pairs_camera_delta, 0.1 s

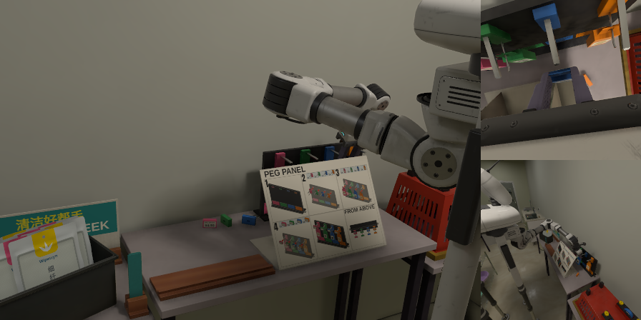R 318 -2 1514, -21 74 64, 90 -11 42, 31. Base. Camera 702, 4 -94 -34

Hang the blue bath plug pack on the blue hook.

position x=-5 y=+12 z=+13 rotation rx=+0.2 ry=-0.2 rz=-0.1 grip=-4 | base forward=+0 left=+0 turn_left=+0.0
